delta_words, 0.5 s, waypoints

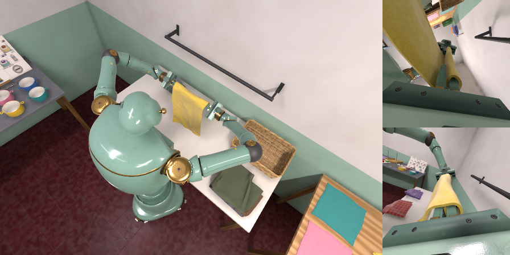R 109 877 701, -77 0 64, 52 -59 62, 4. L -16 879 803, 77 0 -63, 52 -57 64, 3. Base. Camera 1288, 5 86 51, 100 -6 0

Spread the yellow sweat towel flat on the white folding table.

R left 1 up 1 near 1 open 1 L left 1 up 1 near 1 tipaway 0 close 3 B505503500
